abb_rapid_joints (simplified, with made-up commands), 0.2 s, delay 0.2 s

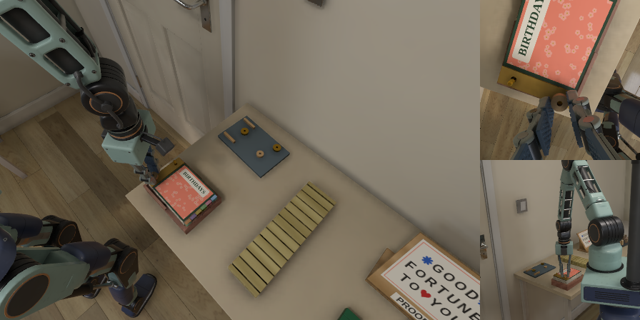R joints 49 37 0 127 1 16 -152, 275 -277 97, 0 1 -100, -98 -21 0, 20. Torso joints 423. Base. Camera 56 -579 676, 49 17 -86, 35 -94 2
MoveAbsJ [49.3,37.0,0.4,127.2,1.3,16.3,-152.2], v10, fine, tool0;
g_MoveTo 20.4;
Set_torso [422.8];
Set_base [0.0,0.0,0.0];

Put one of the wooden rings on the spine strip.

MoveAbsJ [49.4,38.5,0.5,126.9,1.2,15.1,-152.1], v50, fine, tool0;
g_MoveTo 12.7;
Set_base [-0.1,-0.1,0.0];
